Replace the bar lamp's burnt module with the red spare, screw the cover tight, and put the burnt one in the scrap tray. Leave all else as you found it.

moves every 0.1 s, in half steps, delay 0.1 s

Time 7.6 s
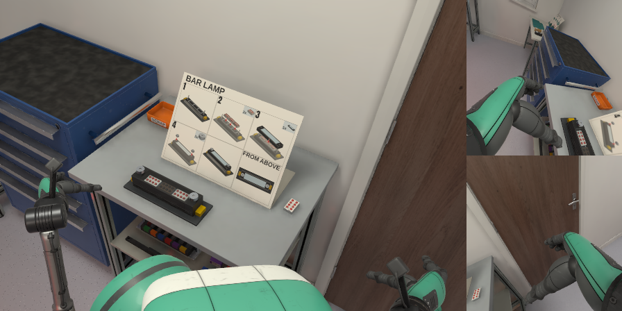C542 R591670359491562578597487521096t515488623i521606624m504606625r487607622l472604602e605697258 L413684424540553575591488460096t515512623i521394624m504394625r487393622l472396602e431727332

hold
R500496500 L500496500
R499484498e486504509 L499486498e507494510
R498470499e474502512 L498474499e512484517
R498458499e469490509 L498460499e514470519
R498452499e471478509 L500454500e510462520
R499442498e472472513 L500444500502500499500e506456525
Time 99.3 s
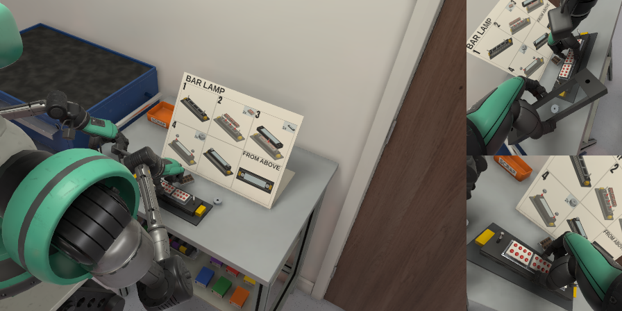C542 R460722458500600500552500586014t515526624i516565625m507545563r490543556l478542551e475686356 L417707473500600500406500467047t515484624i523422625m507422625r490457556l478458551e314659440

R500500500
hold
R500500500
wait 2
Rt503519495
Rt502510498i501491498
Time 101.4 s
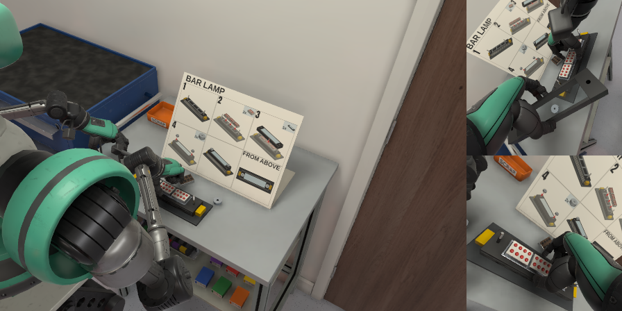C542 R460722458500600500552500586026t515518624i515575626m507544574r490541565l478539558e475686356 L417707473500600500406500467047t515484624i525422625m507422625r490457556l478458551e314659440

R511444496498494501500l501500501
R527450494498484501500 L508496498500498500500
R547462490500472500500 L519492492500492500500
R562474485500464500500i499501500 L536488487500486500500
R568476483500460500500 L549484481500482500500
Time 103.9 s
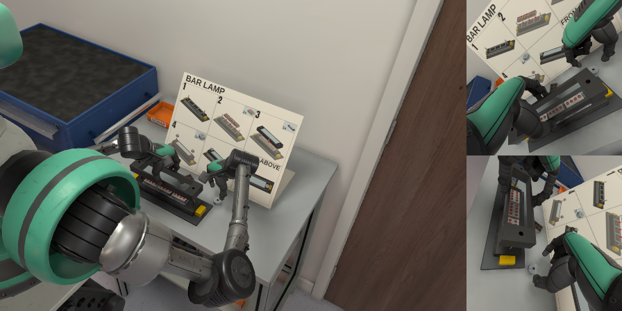C542 R499719453500600500450500587027t515518624i515576626m507543574r490541566l479539559e504669350 L461710457500600500449500414047t516484624i525422625m507422625r490457556l478458551e366684430

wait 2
L500500500
L500502500
L500506500
L499508498
L499510498
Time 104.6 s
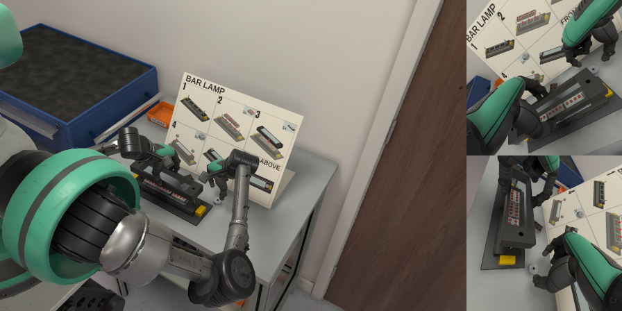C542 R499719453500600500450501587027t515518624i515576626m507543574r490541566l479539559e504669350 L461711457500600500449500414047t516484624i525422625m507422625r490457556l478458551e366684430

L500510500
L500510500
L500510500
L500510500
L498510501
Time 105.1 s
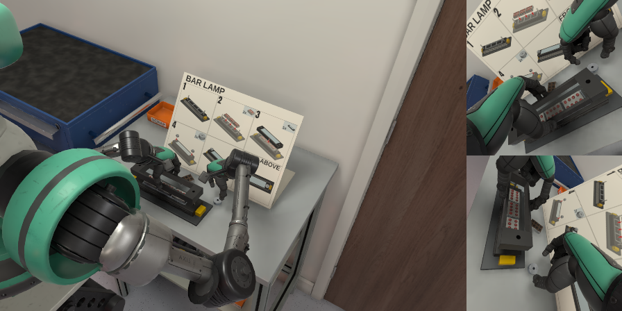C542 R499719453500600500450501587027t515518624i515576626m507543574r490541566l479539559e504669350 L461713457500600500449500414047t516484624i525422625m507422625r490457556l478458551e365684429

L498510499
L499510498
L500510500
L500510500
L500510500
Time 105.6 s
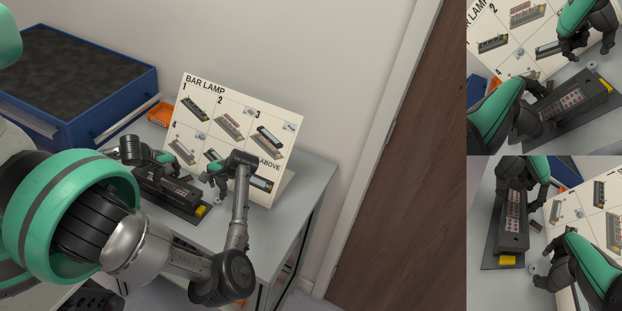C542 R499719453500600500450501587027t515518624i515576626m507543574r490541566l479539559e504669350 L461716457500600500449500414047t516484624i525422625m507422625r490457556l478458551e364684429

L500510500
L500510500
L499510498t505458485i497523495
L499510498
L500510500
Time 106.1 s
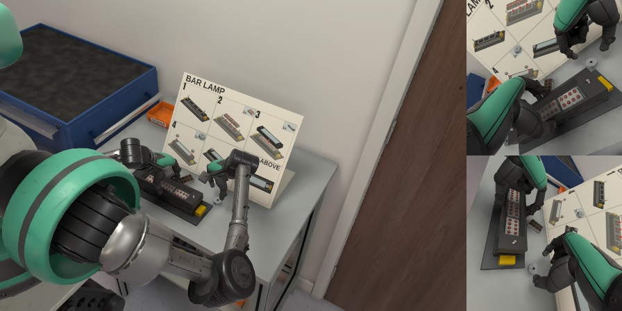C542 R499719453500600500450501587027t515518624i515576626m507543574r490541566l479539559e504669350 L461719457500600500449500414047t516484624i525422625m507422625r490457556l478458551e364685428

L500512500
L500508500
hold
hold
L500498500
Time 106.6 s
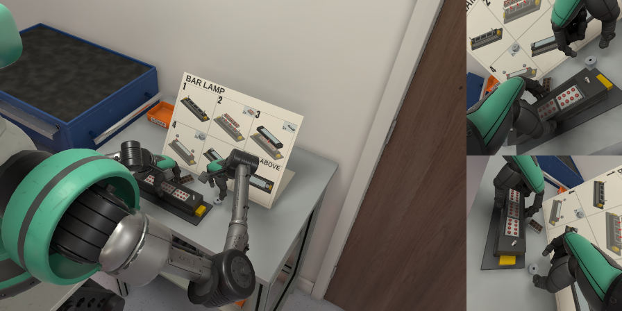C542 R499719453500600500450501587027t515518624i515576626m507543574r490541566l479539559e504669350 L461721457500600500449500414047t516484624i524422625m506422625r490457556l478458551e364685428

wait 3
L500500500t504463489i498520496m499518495
Lt501484497i499508499m500508498
Lt500501500i500499500m500499500
Lt500501500i500499500
Lt500501500i500498500m500498500
